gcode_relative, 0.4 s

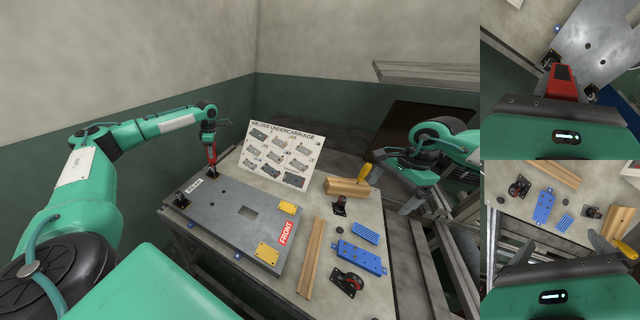R 638 -182 264, 0 -1 -100, 82 58 0, 110. L 600 481 212, 0 1 -100, -87 -49 0, 42. Base. Camera 120 37 645, 69 41 -60, 51 -86 0

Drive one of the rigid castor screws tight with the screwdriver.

T2 G91 G1 X0.1 Y0.1 Z-1.6 A0.0 B0.0 C0.0 S31.8
